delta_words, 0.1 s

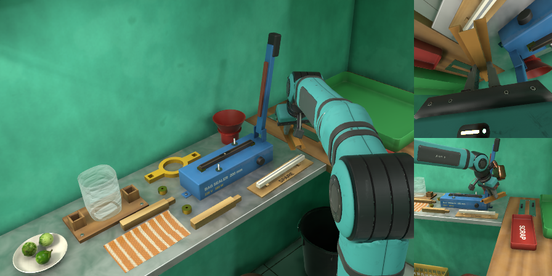R 205 709 1143, -6 86 50, -99 0 -11, 18. Camera 1656, -4 53 84, 100 7 0

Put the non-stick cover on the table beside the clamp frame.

R right 17 down 11 away 61 ccw 18 close 3
